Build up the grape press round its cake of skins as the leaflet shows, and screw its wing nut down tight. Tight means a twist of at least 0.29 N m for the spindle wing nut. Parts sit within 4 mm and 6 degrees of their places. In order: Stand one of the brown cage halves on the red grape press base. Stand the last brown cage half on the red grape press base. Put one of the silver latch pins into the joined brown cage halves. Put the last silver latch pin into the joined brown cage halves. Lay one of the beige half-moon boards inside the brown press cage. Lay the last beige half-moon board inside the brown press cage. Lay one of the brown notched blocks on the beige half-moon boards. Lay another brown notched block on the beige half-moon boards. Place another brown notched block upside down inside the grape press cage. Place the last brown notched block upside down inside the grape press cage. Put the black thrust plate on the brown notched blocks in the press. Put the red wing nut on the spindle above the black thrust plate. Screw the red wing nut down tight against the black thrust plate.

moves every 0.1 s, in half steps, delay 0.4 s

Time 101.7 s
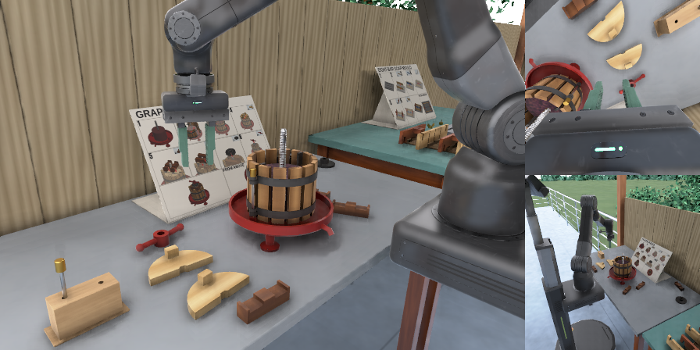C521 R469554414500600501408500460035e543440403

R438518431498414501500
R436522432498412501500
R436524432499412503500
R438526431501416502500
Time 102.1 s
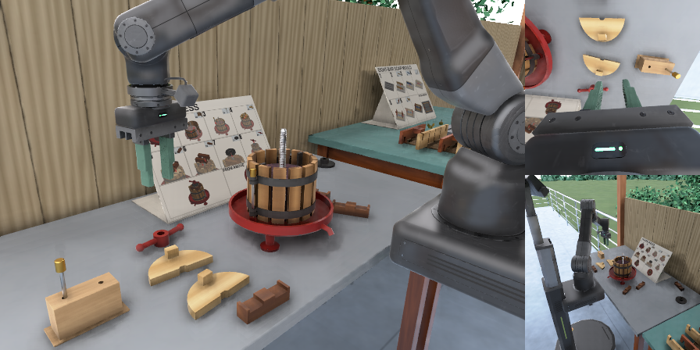C521 R455557399500600500453501412035e533449396

R442528436500420500500
R450532445498430501500
R461534457498444501500
R477528474499466503500
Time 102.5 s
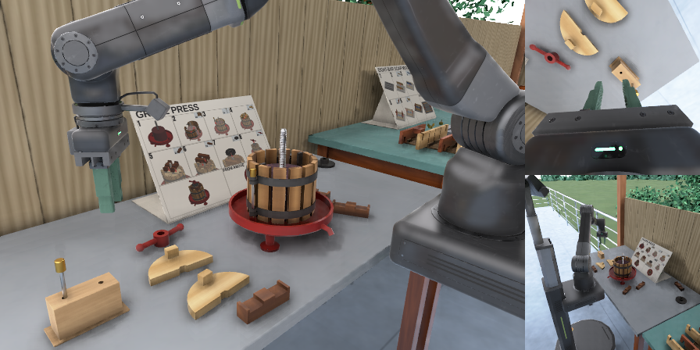C521 R440562383500600500517500401035e522461388

R491522487501482502500
R497510495
hold
hold
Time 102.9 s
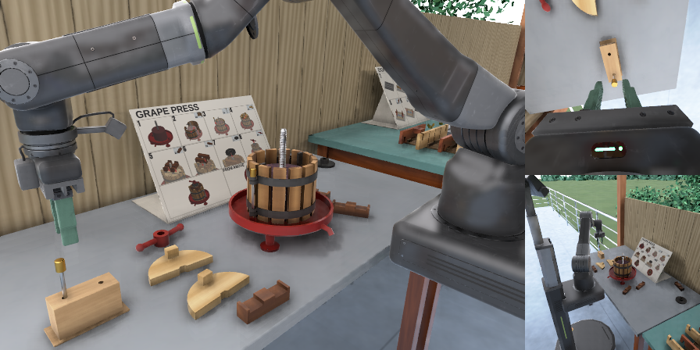C521 R428569371501600500565500424035e514475381

hold
hold
R504514500498500501500
R505528502496500502500
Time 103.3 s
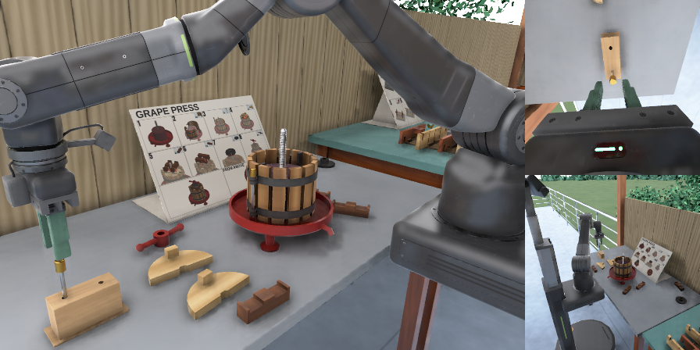C521 R427573369500600500570500429035e512479379

R503532501
R503524501
R503514501
hold
hold
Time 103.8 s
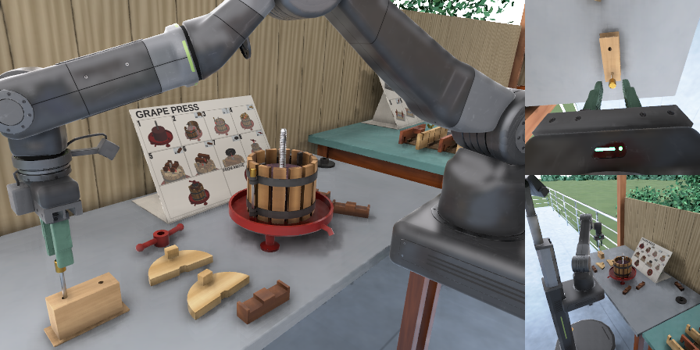C521 R427577370499600499570500429035e512479379

R503498501501500502466
hold
hold
hold
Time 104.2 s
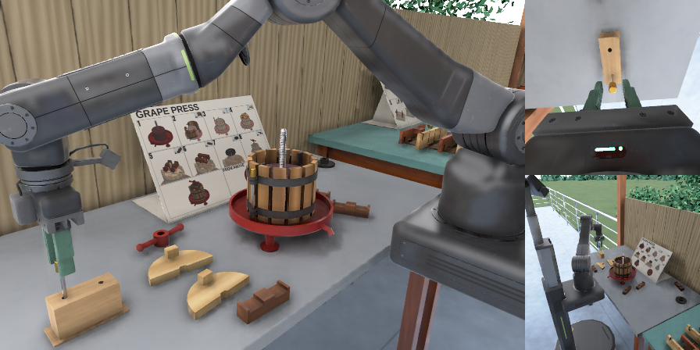C521 R427580370499600499570500429035e511481379

hold
hold
R502494499
R502478499
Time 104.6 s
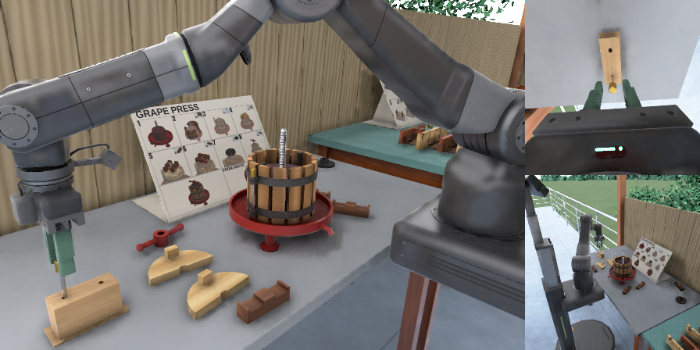C521 R427580370499600499570501429026e511480379

R503458501
R503440501
R503430501
R503442501
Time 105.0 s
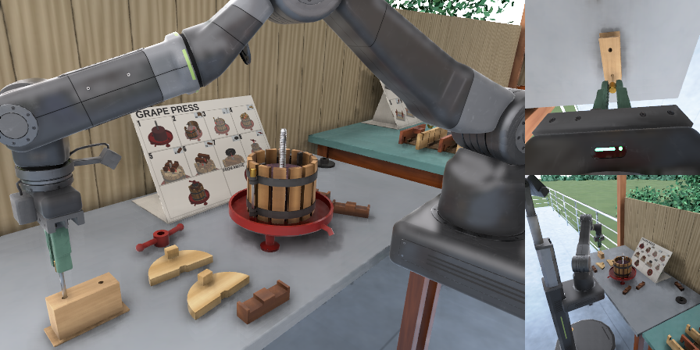C521 R427579370499600499570500429013e511480379

R503460501
R502482499
R502492499
hold
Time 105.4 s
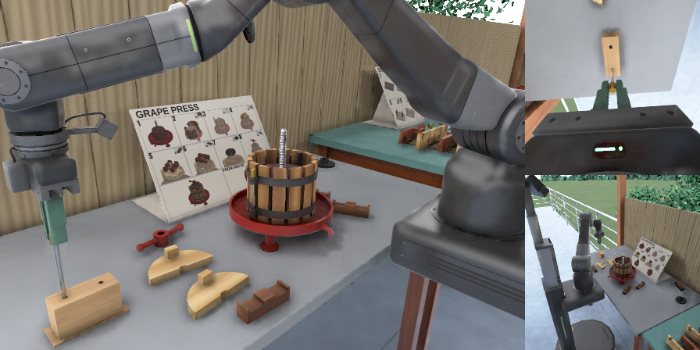C521 R427567370498600499570501429013e514475380

hold
R511484508
R523470517
R547456536
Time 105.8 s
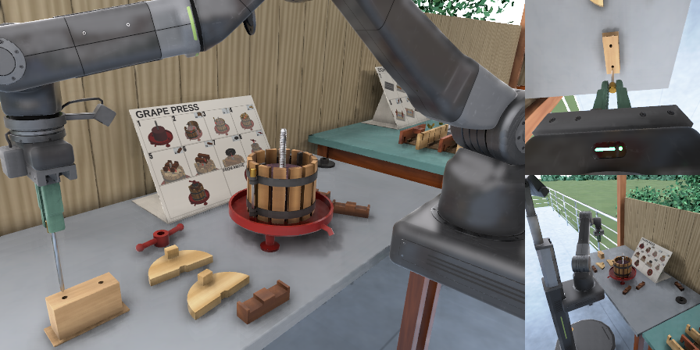C521 R427563369499600499570501429013e515473380

R567452552
R581450565
R588454570499500498500
R590458574
R591460576
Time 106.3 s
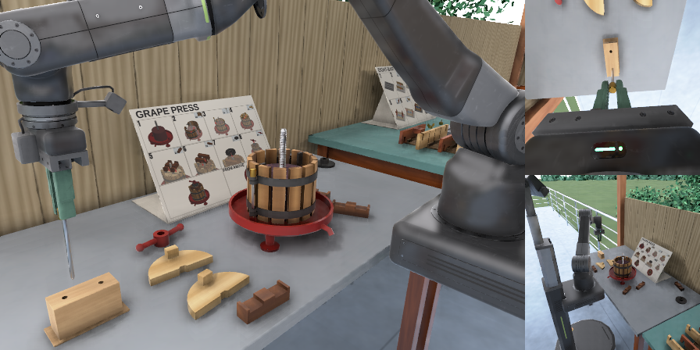C521 R432558373499600499570501429013e519466383

R591462576
R591462576
R592464577
R591466580
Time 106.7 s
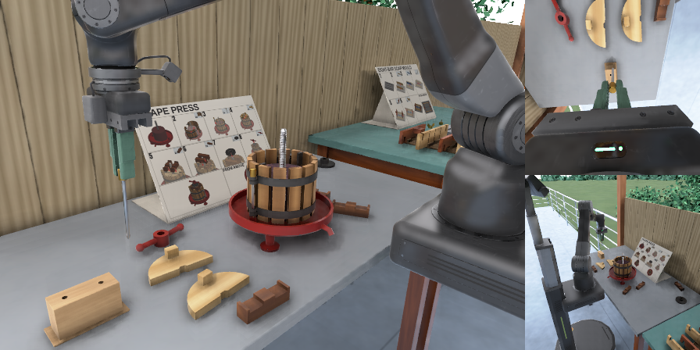C521 R450548388498600498570500429013e534448392

R591468580
R591470580
R590472581504500498500
R588472582
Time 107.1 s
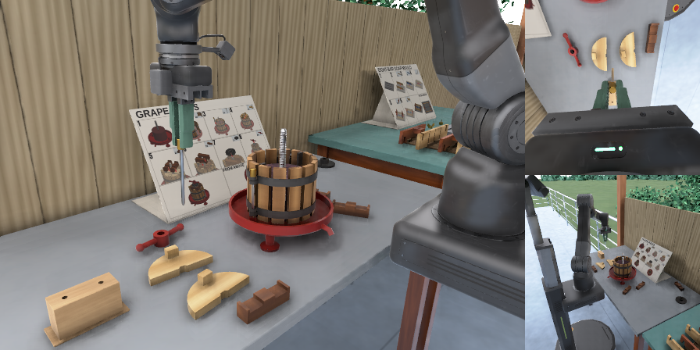C521 R470540405498600498570500429013e551435401

R588474582
R589476584
R588478587
R585480590501500497500
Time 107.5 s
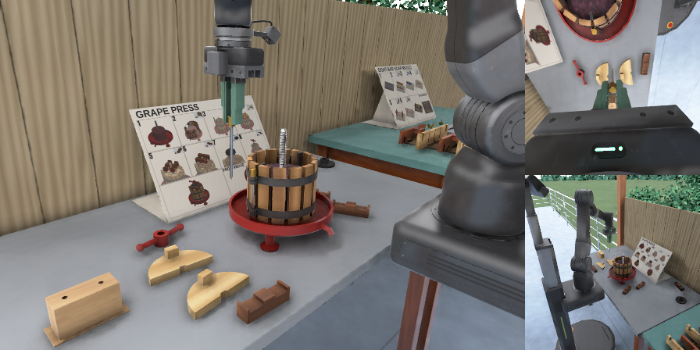C521 R489534422499600499570500429013e568428408

R582484592
R578488594
R574496594
R563504595
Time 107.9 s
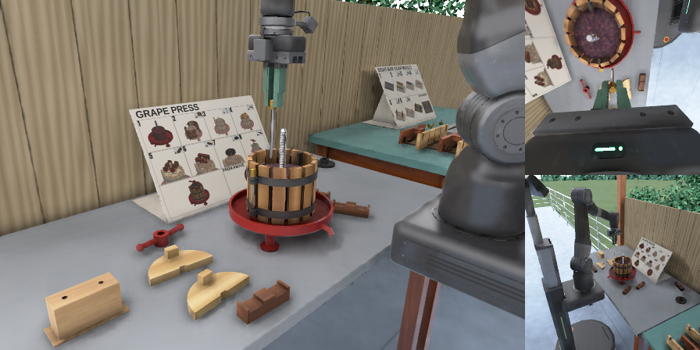C521 R508529440499600499570500429013e583424411

R541516585
R518526570
R500538546
R491548521
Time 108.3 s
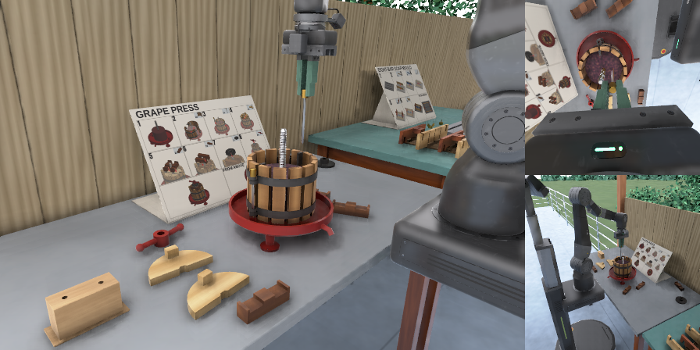C521 R526527460499600499570500429013e591423413

R491544505
R495530498
R499514498
hold
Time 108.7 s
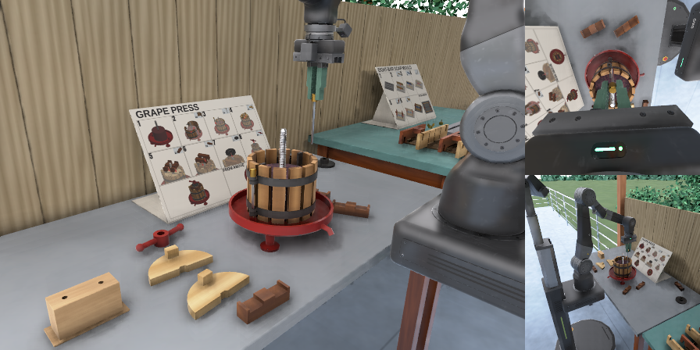C521 R531533475500600499570499429013e585424420

hold
hold
hold
hold
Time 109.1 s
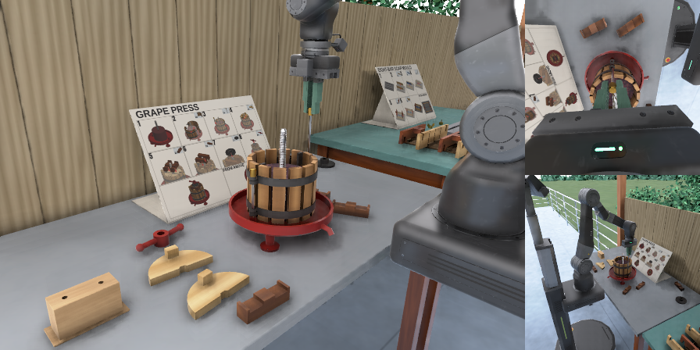C521 R530540475500600500570500429013e581425423

R499500498
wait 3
R500500500
R499504498
R499506498
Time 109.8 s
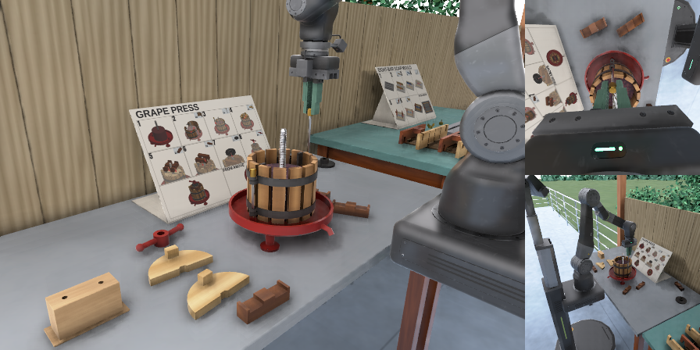C521 R530540475500600500570500429013e581425423

R500508500
R502508499
R502508499
R502508499
R500508500
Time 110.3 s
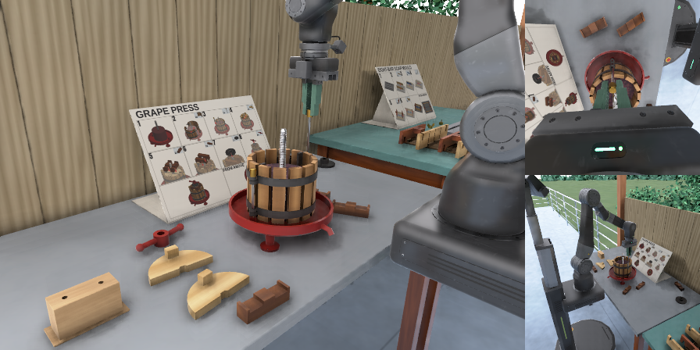C521 R529541475500600500570500429013e580425423

R499508498
R502508499
hold
R502502499
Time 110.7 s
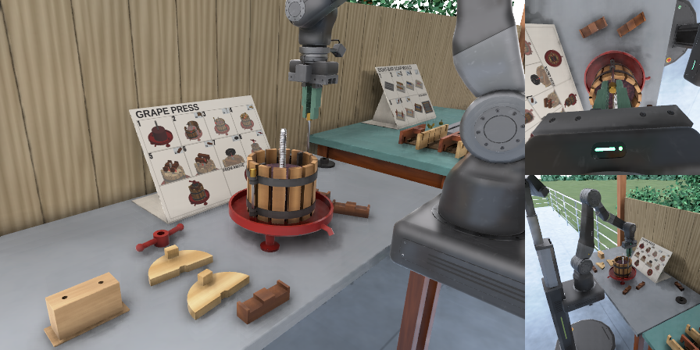C521 R529543475500600500570500429013e579426424

hold
hold
hold
R501514497
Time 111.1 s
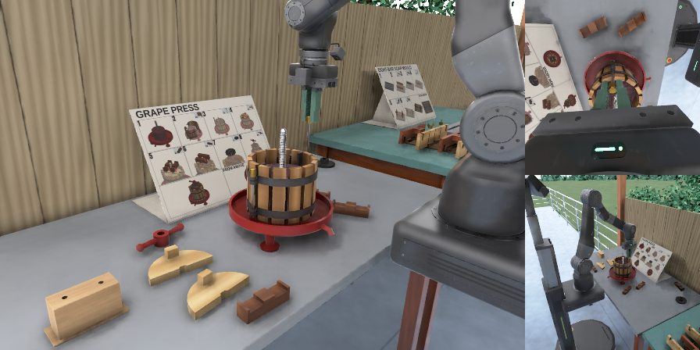C521 R529545475500600500570500429013e578426424

R501532497
R502544499
R500548500
R500546500
R502538499
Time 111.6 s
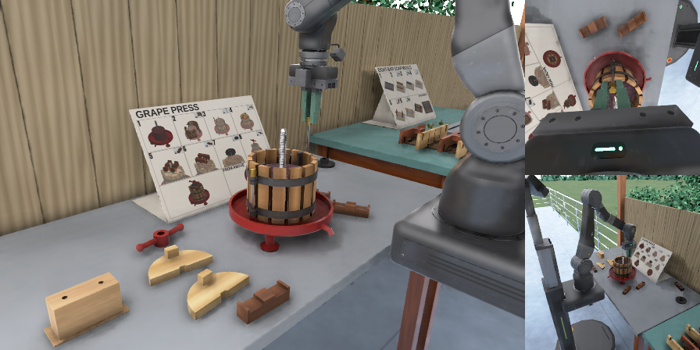C521 R529546475500600500570500429013e577426425

R502528499
R502522499
R502518499
R502518499
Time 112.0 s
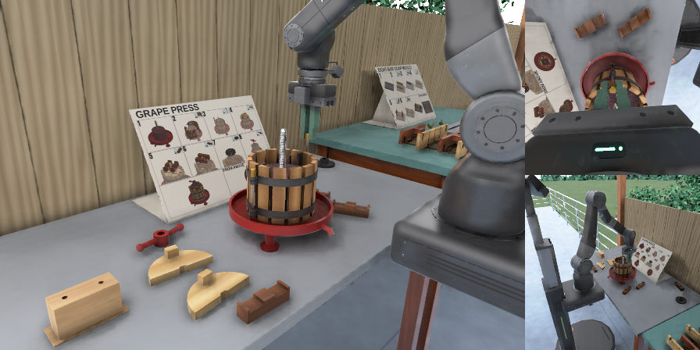C521 R529556475500600499570499429013e570429429

R501518497
R502518499
R502516499
R502514499
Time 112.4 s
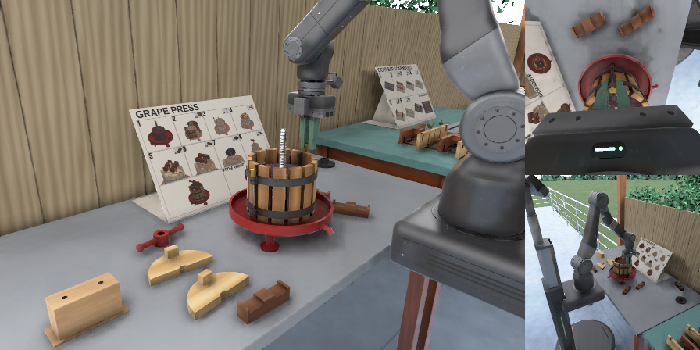C521 R529562475500600500570500429013e566431432

hold
hold
hold
R502500499500500500518
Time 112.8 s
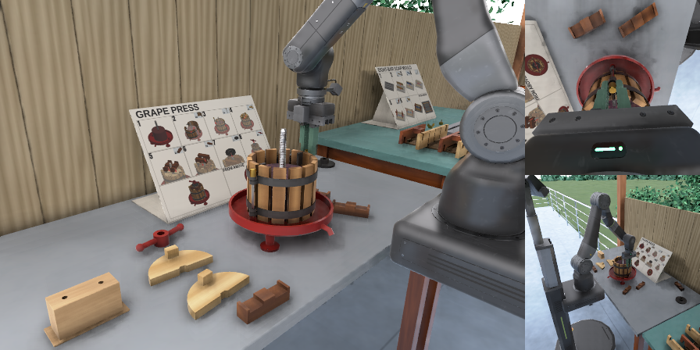C521 R529566475500600500570500429013e564432434

hold
hold
hold
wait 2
R502488499
